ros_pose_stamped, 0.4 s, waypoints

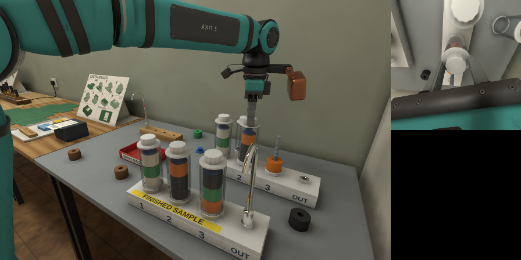R 664 -331 207, 0 0 -100, 98 21 0, 47. Camera 83 -430 396, 83 41 -37, 44 -90 -1
pose: {position: {x: 0.6643, y: -0.3313, z: 0.2066}, orientation: {x: -0.629, y: -0.778, z: 0.000, w: 0.000}}
gripper: {position: 0.0471}

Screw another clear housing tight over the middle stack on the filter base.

pose: {position: {x: 0.6642, y: -0.3317, z: 0.2065}, orientation: {x: -0.169, y: -0.986, z: -0.003, w: 0.000}}
